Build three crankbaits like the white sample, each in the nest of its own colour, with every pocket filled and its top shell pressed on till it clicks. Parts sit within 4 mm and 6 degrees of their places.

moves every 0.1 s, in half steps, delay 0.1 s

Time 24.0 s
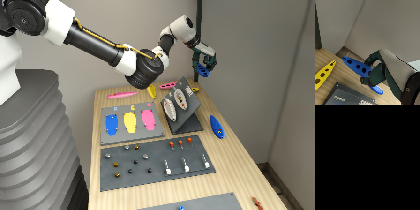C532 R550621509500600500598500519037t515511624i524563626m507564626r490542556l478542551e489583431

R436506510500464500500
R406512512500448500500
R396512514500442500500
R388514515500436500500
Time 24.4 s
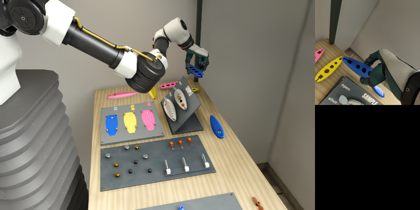C532 R540623511500600500592500538037t515511624i524563626m507564626r490542556l478542551e490584424

R387516517500434500500
R388516518500434503500
R388516518500436503500
R388516518499436502500
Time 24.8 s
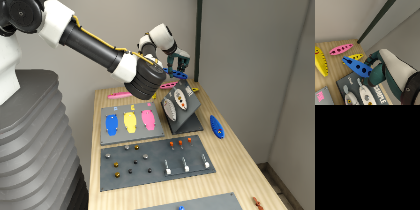C532 R518626514500600500567500574037t515511624i524563626m507564626r490542556l478542551e491584415

R389516517500436500500
R390514519502436501500
R391516518500436503500
R388516518500436503500
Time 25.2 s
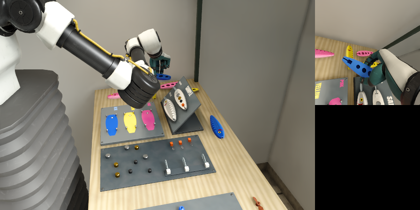C532 R496630517500600500529500596037t515511624i524563626m507564626r490542556l478542551e486590413

R389516517500436500500
R398516509500436500500
R408516496500434500500
R426516474500436500500
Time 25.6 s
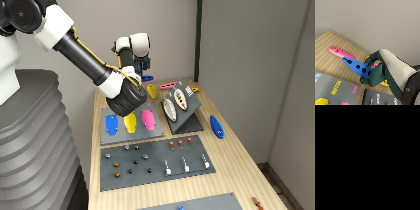C532 R475634519500600499486501599037t515511624i524563626m507564626r490542556l478542551e475600417

R444518455500436500500
R459518436499436502500
R467518425499436502500
R470518419499436502500
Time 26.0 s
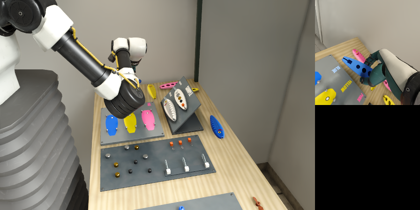C532 R462638510500600499440501580037t515511624i524563626m507564626r490542556l478542551e479597412

R471518418499436502500
R472518419499436502500
R472520419498436499500
R472520419498436499500t501518498i499492498r500501500
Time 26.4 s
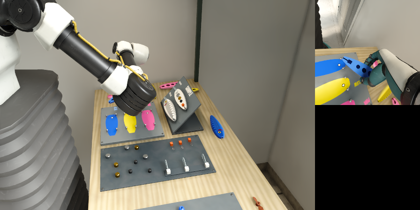C532 R457642496500600500415500552037t515511624i524563626m507564626r490542556l478542551e484591407

R472518419497436500500
R474518420499436502500
R473520422499438502500
R477526436498448499500
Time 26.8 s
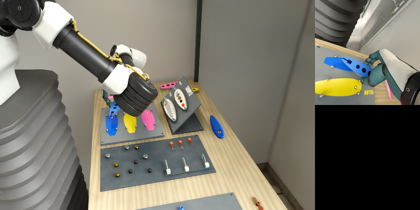C532 R452647478500600500400500505037t515511624i524563626m507564626r490543556l478542551e484590402

R482530452498460499500
R490522477497478500500
R496508492
hold
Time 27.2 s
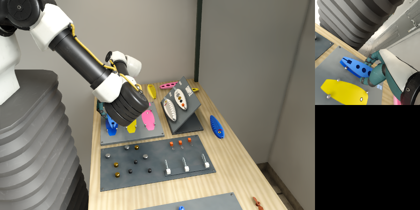C532 R449652470500600499402500482037t515511624i524563626m507564626r490543556l478542551e478595400

hold
hold
hold
R498498503
R499500504
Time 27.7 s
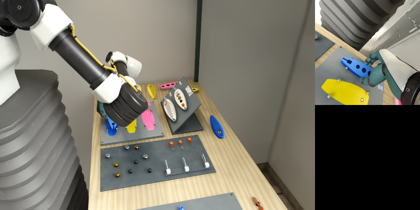C532 R449652469500600499402500481037t515511624i524563626m507564626r490543556l478542551e478596400

hold
hold
hold
R491506498501502498500
R483516496501504498500
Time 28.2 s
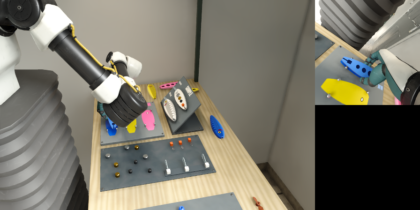C532 R449652470500600499402500482037t515511624i524563626m507564626r490543556l478542551e477597400

R483520496
R491520498
R497518500
R499516502
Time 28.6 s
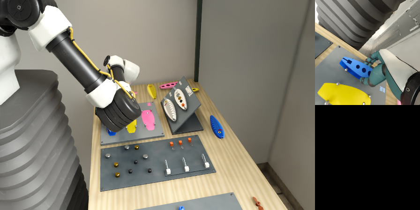C532 R447656469501600499401500483037t515511624i524563626m507564626r490543556l478542551e473600399

R499510502
hold
hold
Rt501513499i499494498m499494498
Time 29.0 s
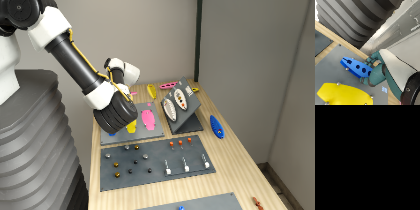C532 R447658469500600499401500483037t515511624i524563626m507563626r490543556l478542551e471601399

Rt500505500i500498499m500498499
Rt500499500i500501500m500501500
Rt500497500i500503500m500503500
Rt500496499i500505500m500505500
Rt500489499i501525499m500523499r500499502l500498504
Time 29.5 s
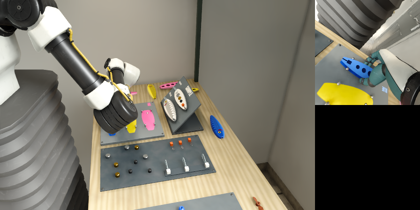C532 R447658469501600499401500483043t515508624i524565625m506566625r490543556l478542551e471601399

R497500500t500493500i501527499m500526499r500498506l500499503
Rt500500501i499526498m499524499r500499504l501498506
R497496500t500508501i498510499m499513499l501500503
R499482502t500508500i499497500m500500501r500500502l500500503
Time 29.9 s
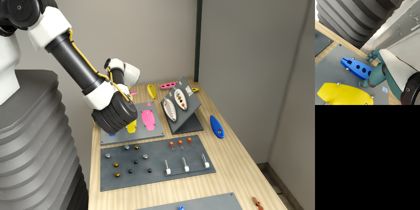C532 R447658469501600499401500483075t515502624i524592624m506592624r490541561l478540556e471601399

R499466502i500492501m500492501l500500502
R499454502i500493501m500491501r500500502
R499452502i500496501m500494500r500500502l501500502
R499466502r500500502
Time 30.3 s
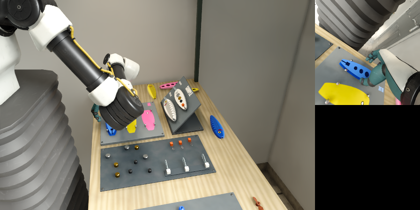C532 R447652469501600499401501483062t515509624i523586625m506586625r490541563l478540558e475598399

Rr500500502l501500501
Rl500499501
Rr500499501
Rr500499501
B503501500
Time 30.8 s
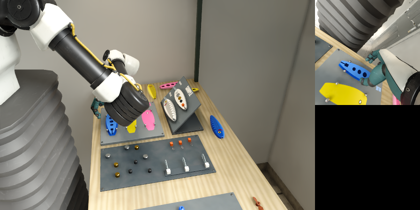C532 R447649469501600499401501483060t515509624i523584625m506584625r490541565l478539560e479594399

B511503500
B522505500
R495500509 B533508501
B540510501
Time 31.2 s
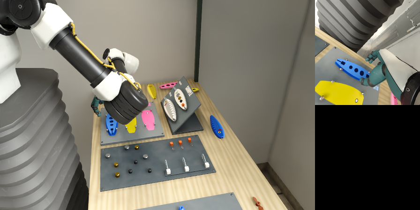C532 R446649474501600500401501483060t515509624i523584625m506584625r490540566l478539560e478595404

B544512501
B544511501
B539510501
B531508501
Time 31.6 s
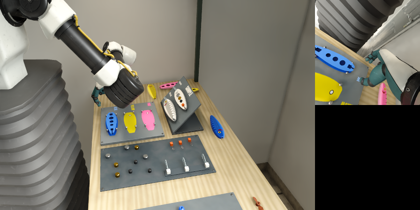C532 R442649495501600499401501483060t515509624i523584625m506584625r490540566l478539560e474595422

B521505500
B509502500
hold
hold
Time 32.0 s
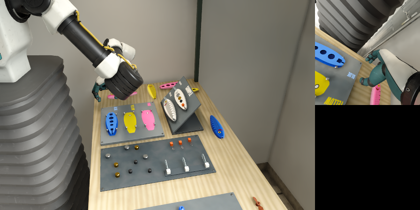C532 R440650503501600499401500483060t515509624i523584625m506584625r490540566l478539560e473594432

hold
hold
hold
hold
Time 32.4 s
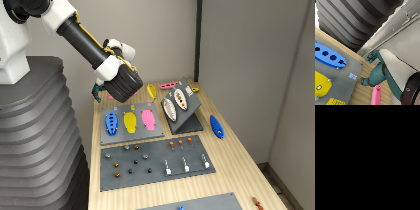C532 R441649501501600499401501483060t515509624i523584625m506584625r490540566l478539560e473595432

hold
hold
R526498513500518500500
R557498528497536500500
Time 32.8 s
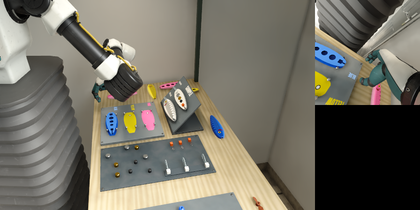C532 R442649502500600499401500486060t515509624i523584625m506584625r490540566l478539560e475593432

R587498541497552500500
R596498546497558500500
R602496548498562499500
R602496548498564499500
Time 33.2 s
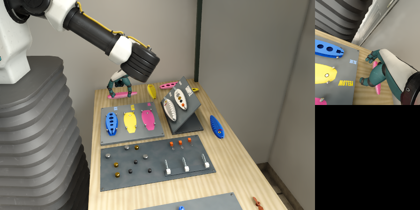C532 R460649511500600497403500524060t515509624i523584625m506584625r490540566l478539560e489575435

R602496548498564499500
R602498548497564500500
R602498548497564500500
R602498548497564500500
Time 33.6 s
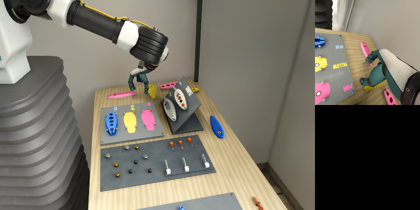C532 R479649519498600495420501559060t515509624i523584625m506584625r490540566l478539560e494567438

R602496548497562498500
R601498547497562498500
R602498543498560499500
R604498537498554499500
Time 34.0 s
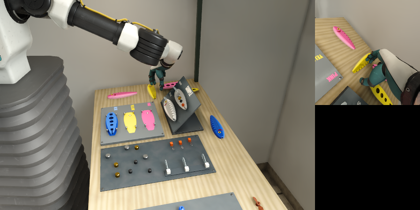C532 R500649529495600494452503588060t515509624i523584625m506584625r490540566l478539560e493569441

R608496528498542499500
R609496518498532499500
R592496507498520499500
R566498501498510499500
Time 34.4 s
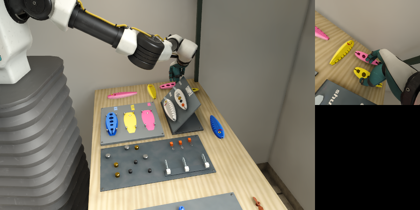C532 R521649534493600495479504598060t515509624i523584625m506584625r490540566l478539560e491575448

R534498499
hold
hold
hold
